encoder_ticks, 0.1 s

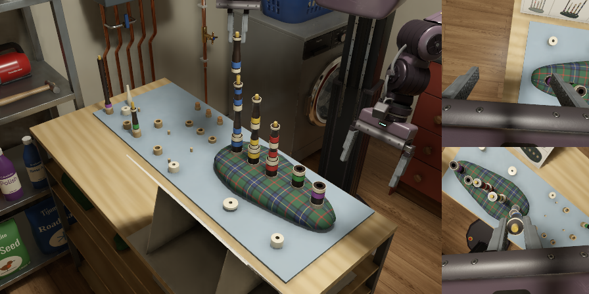R joints 120 44 -107 112 -73 11 129, 503 -135 442, 25 14 -96, 50 -86 0, 22. L joints 107 49 -125 88 -51 1 120, 611 302 290, 34 -5 -94, -15 -99 0, 110. Torso joints 929. Base. Camera 1389 499 903, -63 -49 -60, -61 79 0
3415,2550,833,3321,1223,2171,3515,22,3261,2608,628,3046,1471,2062,3419,110,929,0,0,2048

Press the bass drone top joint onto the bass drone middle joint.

3408,2536,839,3318,1226,2170,3524,0,3261,2609,628,3047,1471,2062,3419,110,929,0,0,2048
